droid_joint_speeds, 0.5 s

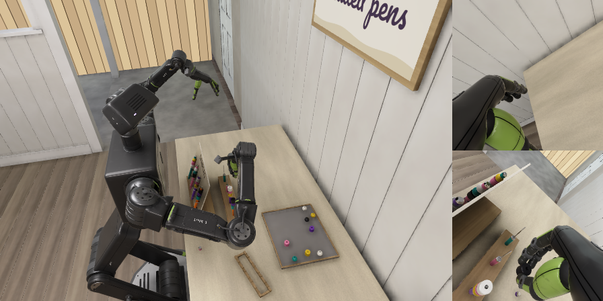R joints 71 23 -59 106 -90 81 161, 389 26 175, 0 0 -100, -10 100 0, 12, tips 15 35 124, 24 61 126, 6 63 124, -10 42 57, -21 41 52. L joints 90 93 -44 116 -88 99 -151, 339 432 347, 0 0 -100, -99 -10 0, 96, tips 15 12 123, 21 -106 124, 4 -106 125, -13 -107 122, -28 -104 102. Torso joints 416. Base. Camera 205 -893 1035, 13 78 -62, 98 -20 -5

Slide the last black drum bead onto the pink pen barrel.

[0.03, -0.15, -0.06, 0.06, -0.04, -0.01, 0.12, 1.00, 0.000, 0.000, 0.000, 0.000, 0.000, 0.000, 0.000, 0.000, 0.000, 0.000, 0.000, 0.000, 0.000, 0.000, 0.000, 0.00, -0.01, 0.00, 0.00, 0.00, 0.01, 0.01, 0.00, 0.000, 0.000, 0.000, 0.000, 0.000, 0.000, 0.000, 0.000, 0.000, 0.000, 0.000, 0.000, 0.000, 0.000, 0.000, 0.000, 0.000, 0.000, 0.000]
